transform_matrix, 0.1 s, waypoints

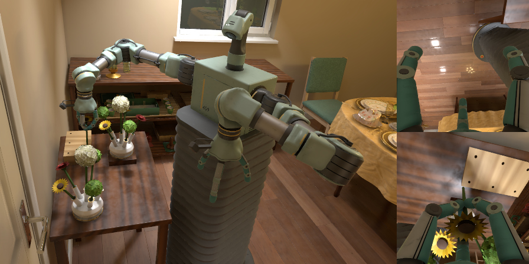R 403 -477 199, 3 -2 -100, -71 -71 0, 3, tips 0 -6 145, 9 5 145, -10 6 145. L 354 280 378, 0 0 -100, 0 -100 0, 142, tips 0 82 147, 71 -41 147, -71 -41 147. Base. Camera 930 727 940, -62 -60 -50, -73 67 10
right matrix: 0.707 -0.707 0.027 0.403 -0.707 -0.707 -0.020 -0.477 0.033 -0.005 -0.999 0.199; gripper: 0.003; thumb: 0.000 -0.006 0.145; index: 0.009 0.005 0.145; middle: -0.010 0.006 0.145
left matrix: 1.000 0.001 -0.002 0.354 0.001 -1.000 -0.001 0.280 -0.002 0.001 -1.000 0.378; gripper: 0.142; thumb: 0.000 0.082 0.147; index: 0.071 -0.041 0.147; middle: -0.071 -0.041 0.147
base: 0.000 0.000 0.000

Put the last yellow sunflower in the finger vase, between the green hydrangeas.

right matrix: 0.770 -0.628 0.113 0.406 -0.623 -0.778 -0.076 -0.390 0.136 -0.012 -0.991 0.274; gripper: 0.000; thumb: 0.000 -0.001 0.143; index: 0.004 0.003 0.142; middle: -0.005 0.003 0.142
left matrix: 1.000 0.001 -0.001 0.354 0.001 -1.000 -0.002 0.281 -0.001 0.002 -1.000 0.378
